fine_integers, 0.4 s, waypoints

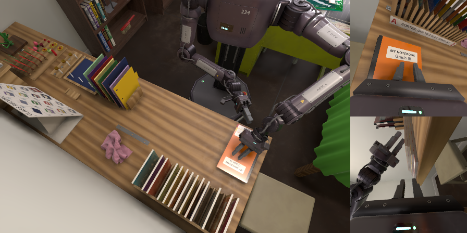R 431 220 26, 78 62 0, 0 0 -100, 20. L 635 210 50, 63 -37 -69, -15 -92 36, 24. Base. Camera 929 99 950, -37 -23 -90, -40 92 -8
43126,22000,2616,-14526,7011,-7049,1956,63529,20984,4960,25704,-280,9612,2401,0,0,0

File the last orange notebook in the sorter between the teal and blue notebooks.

43055,22155,2680,-14480,6958,-7017,1957,55975,22072,4460,25762,-255,9459,2432,-33,-15,-1
